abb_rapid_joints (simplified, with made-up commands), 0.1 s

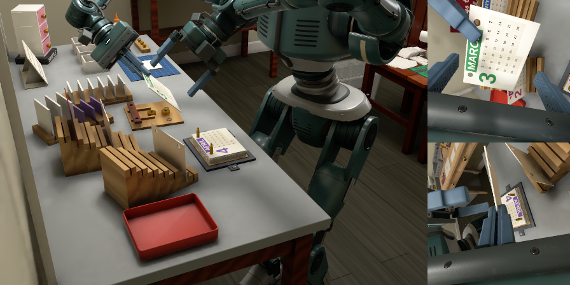R joints 108 55 -113 91 -25 71 -26, 452 -168 1025, -21 78 -58, 61 -36 -71, 1. L joints 118 7 -105 117 -118 62 3, 413 -105 1022, 61 -36 -71, -61 36 -71, 110. Torso joints 355. Base. Camera 1125 682 1464, -63 -59 -51, -68 73 0
T_ROB_R: MoveAbsJ [108.1,55.5,-112.8,90.6,-24.9,71.5,-25.9], v10, fine, tool0;
T_ROB_R: g_MoveTo 1.4;
T_ROB_L: MoveAbsJ [118.4,7.0,-105.2,116.9,-117.8,62.1,3.5], v10, fine, tool0;
T_ROB_L: g_MoveTo 110.0;
Set_torso [355.3];
Set_base [0.0,0.0,0.0];

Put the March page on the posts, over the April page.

T_ROB_R: MoveAbsJ [108.2,55.5,-112.8,90.7,-25.0,71.4,-25.8], v10, fine, tool0;
T_ROB_R: g_MoveTo 0.4;
T_ROB_L: MoveAbsJ [118.1,6.7,-105.4,116.3,-118.0,61.9,3.3], v30, fine, tool0;
Set_base [-0.2,0.0,0.0];
